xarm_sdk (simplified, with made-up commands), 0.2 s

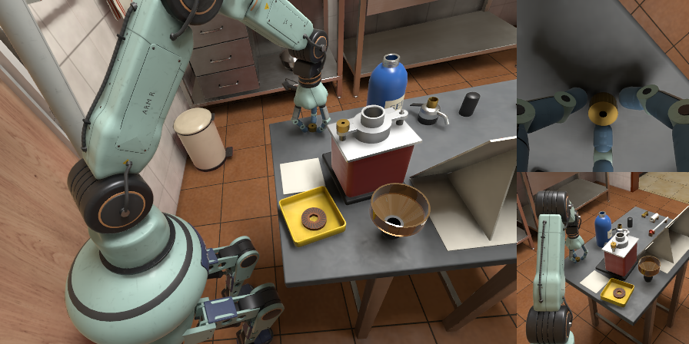R 484 147 17, -1 -1 -100, 99 -16 -1, 32, tips 0 -24 147, 21 12 146, -21 12 147. Base. Camera 150 -438 583, 15 66 -73, 89 -41 -20
arm.set_servo_cartesian([484.4, 146.9, 16.7, -179.3, 0.5, 80.6])
arm.set_gripper_position(194)
arm.move_thumb(0.0, -23.9, 146.5)
arm.move_index(21.3, 12.2, 146.5)
arm.move_middle(-20.8, 12.2, 146.7)
base.move(0.0, 0.0, 0.0)

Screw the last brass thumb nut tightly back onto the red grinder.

arm.set_servo_cartesian([484.5, 147.0, 16.8, -179.3, 0.5, 80.6])
arm.set_gripper_position(149)
arm.move_thumb(0.0, -18.9, 146.5)
arm.move_index(17.3, 10.2, 146.5)
arm.move_middle(-16.8, 9.2, 146.7)
